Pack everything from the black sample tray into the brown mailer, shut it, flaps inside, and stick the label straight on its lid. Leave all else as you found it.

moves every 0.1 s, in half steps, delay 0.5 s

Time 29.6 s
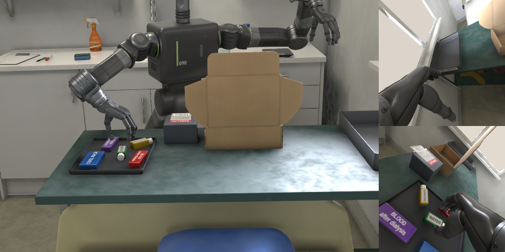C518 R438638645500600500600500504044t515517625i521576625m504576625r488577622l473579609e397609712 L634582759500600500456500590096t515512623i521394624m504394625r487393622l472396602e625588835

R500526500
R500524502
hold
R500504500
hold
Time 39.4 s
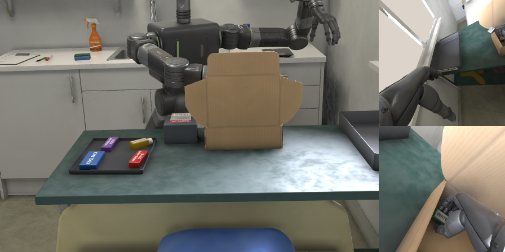C518 R563650665500600500495500400040t515520625i521574626m504574626r487574622l472575610e485597705 L634582759500600500456500590096t515512623i521394624m504394625r487393622l472396602e625588835

R498448500
R496422499
R490406501
R481408504
R457428505500496500500e461462475
R427456507500494500500
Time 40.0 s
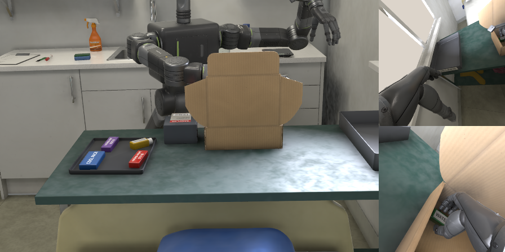C518 R563647665500600500495500400042t515518625i521575625m504575626r487576622l472578610e485597705 L634582759500600500456500590096t515512623i521394624m504394625r487393622l472396602e625588835

R400480507500492500500
R388494510500490500500
R384498509502490502500
R386498509502490502500e386506479
R388498510502490500500e385502487
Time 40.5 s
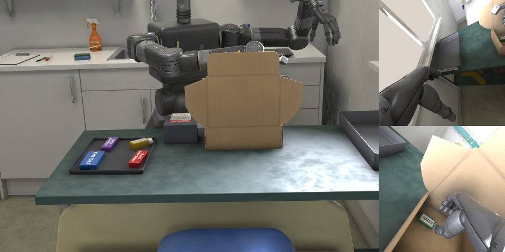C518 R556627666500600500497500400042t515518625i521575625m504575626r487576622l472578610e477586699 L635582759499600500456500590096t515512623i521394624m504394625r487393622l472396602e625588835

R384498511500490500500e377502496
R384498511502490500500e380502505
R386498509502490500500
R386500509502490500500
R386498509500490502500
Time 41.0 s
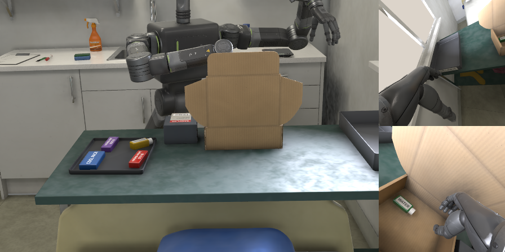C518 R531626668500600499505499400042t515518625i521575625m504575626r487576622l472578610e454588693 L634582759500600500456500590096t515512623i521394624m504394625r487393622l472396602e625588835

R386498509500490502500
R388498510500490500500
R388498506502488500500
R389496498500484500500
R391498486500478500500
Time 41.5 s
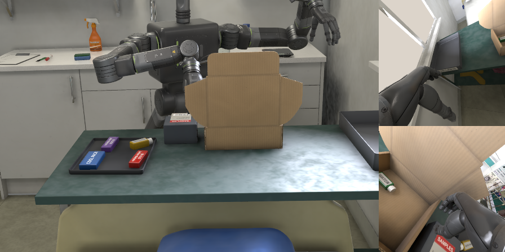C518 R500626671500600500514500401042t515518625i521575625m504575626r487576622l472578610e417589697 L634582759500600500456500590096t515512623i521394624m504394625r487393622l472396602e625588835

R395498472500470500500
R402502465502464500500
R408508462502460500500
R427532470500466500500
R458564482498476500500
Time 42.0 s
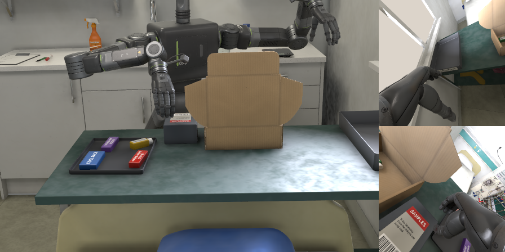C518 R475626672500600500525500403042t515518625i521575625m504575626r487576622l472578610e394588709 L634582759500600500456500590096t515512623i521394624m504394625r487393622l472396602e625588835

R483570494500484500500
R496542498
hold
hold
hold
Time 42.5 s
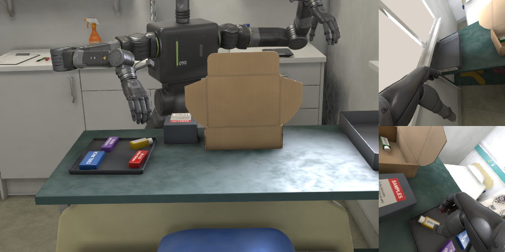C518 R454630664500600500551500414042t515518625i521575625m504575626r487576622l472578610e376584728 L634581759500600500456500590096t515512623i521394624m504394625r487393622l472396602e625588835

hold
hold
R502500500
hold
R502500500
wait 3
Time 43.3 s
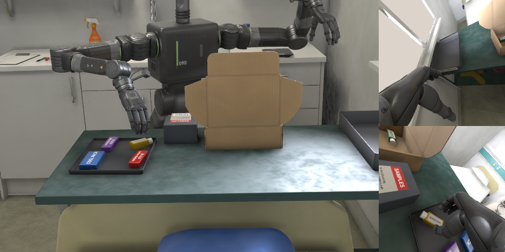C518 R453637664500600500556500417042t515518625i521575625m504575626r487576622l472578610e375585730 L634581759500600500456500590096t515512623i521394624m504394625r487393622l472396602e625588835

R502526500t500499500i500502500m500501500r500501499l500501500
R504552502
R502556502
R500536500
R500526500
R500522500
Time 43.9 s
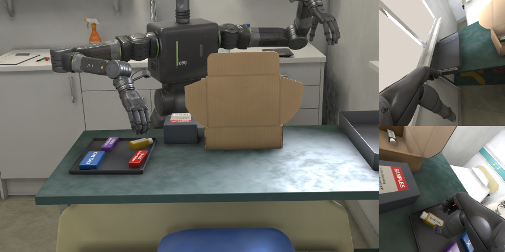C518 R453638664500600500556500417042t515518625i521575625m504575626r487576622l472578610e375585729 L634581759500600500456500590096t515512623i521394624m504394625r487393622l472396602e625588835

R500514500
hold
hold
hold
Rt500506500i500495500m500494500r500495500l500496500
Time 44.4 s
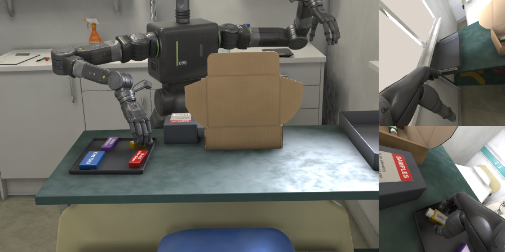C518 R453649664500600500556500417044t515518625i521576625m504576626r487576621l472579610e376587728 L634582759500600500456500590096t515512623i521394624m504394625r487393622l472396602e625588835

hold
Rt500506500i500495500m500494500
Rt500506500i500495500m500494500r500496500l500496500
Rt500505500i500495500m500494500r500496500l500496500
Rt500505500i500495500m500494500r500496500l500495500
Rt500500499i500494500m500499499r500496500l500495500
Rt501506498i500498499m500498498r500493500l500492500
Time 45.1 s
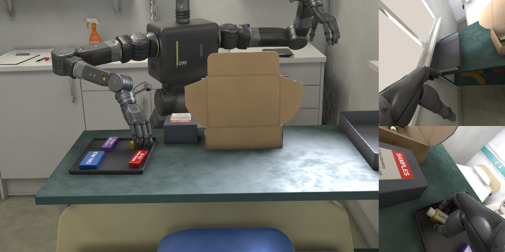C518 R453650664500600500556500417036t515522625i521573625m504572626r487573621l472576610e376587728 L634582759500600500456500590096t515512623i521394624m504394625r487393622l472396602e625588835

Rt501512497i500497499m501497499
Rt502519496i500495498m501496499r500497500
Rt500517496i500493498
Rm500495498r501498499
R500500500500502500500i500492498
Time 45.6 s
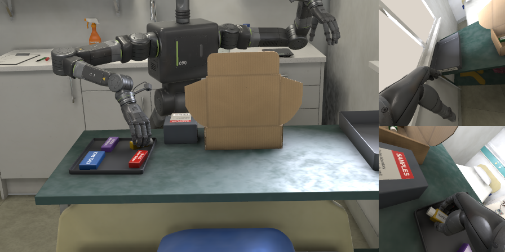C518 R453650664500600500556500417027t515525625i521567626m504567626r487567621l472569610e376587728 L634582759500600500456500590096t515512623i521394624m504394625r487393622l472396602e625588835

Rt499515496
R500494500
R500484502
R500458500
R500428500
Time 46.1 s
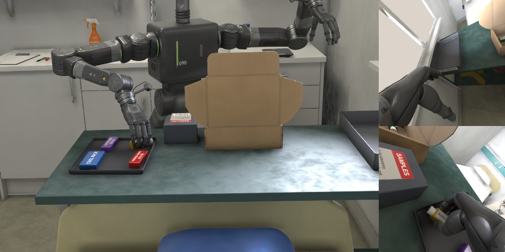C518 R453650664500600500556500417025t517527625i521568625m504566626r487565622l472563610e376587728 L634582759500600500456500590096t515512623i521394624m504394625r487393622l472396602e625588835

R502406500500504500500
R508400503500508500500t498515496m500496499
R527418512500516500500
R554448521500526500500e530498457
R577474530500536500500
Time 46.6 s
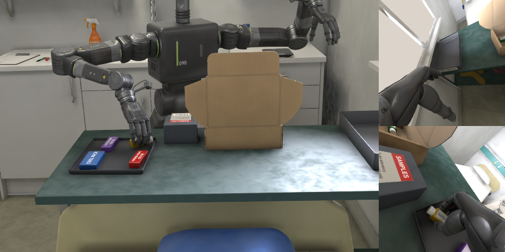C518 R453647664500600500555500416025t516527625i521567625m504566625r488564621l472563610e376586729 L634582759500600500456500590096t515512623i521394624m504394625r487393622l472396602e625588835

R592488534500538502500
R599498533500534500500
R603498527500528500500
R604498521500522500500
R609498518500516500500
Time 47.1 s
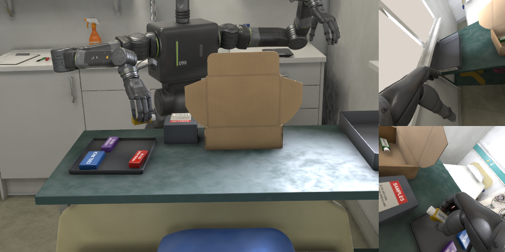C518 R458627666500600500546500411025t516527625i521567625m504566626r488565622l472563610e378585726 L634581759500600500456500590096t515512623i521394624m504394625r487393622l472396602e625588835

R609500514500512500500
R611500512500510500500e621502451
R609498512500510500500e622498461
R609498512500510500500t497515496e623498471
R607500512500510500500e621500481
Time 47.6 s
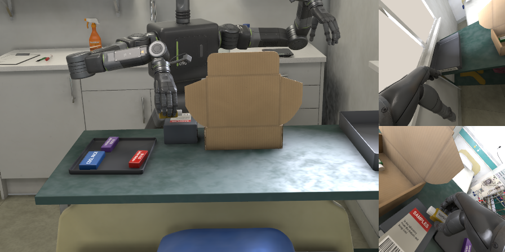C518 R483626673500600500520500402025t516527625i521567625m504566626r488565622l472563610e399588705 L634582759500600500456500590096t515512623i521394624m504394625r487393622l472396602e625589835

R607498512500508498500e620498491
R607498512498508498500e619498501
R605498512498510500500e618496509
R607496512500510500500e619494517
R607498512500510498500e616494525
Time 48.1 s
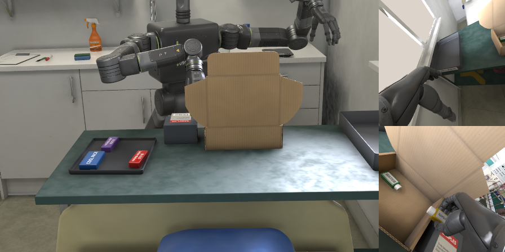C518 R511626676499600500510500401025t516527625i521567625m504566626r488565622l472563610e430589693 L634582759500600500456500590096t515512623i521394624m504394625r487393622l472396602e625588835

R607496512498510498500e614494535
R607496514498510498500e613490543
R585496511500508500500
R544498506
hold
